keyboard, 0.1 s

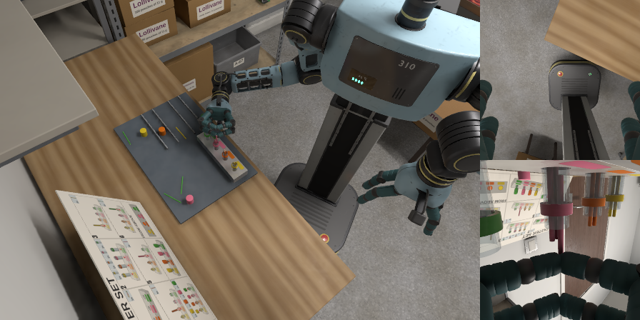R -41 852 619, -6 0 -100, 100 0 -6, 0, tips 19 -5 108, 19 6 109, -19 5 108, -19 -5 108. L 334 594 270, 0 100 0, -88 0 47, 112, tips 19 66 131, 19 -66 131, -19 -66 131, -19 66 131. Base. Camera 965, 3 85 53, 100 -4 0

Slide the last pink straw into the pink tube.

R> f1
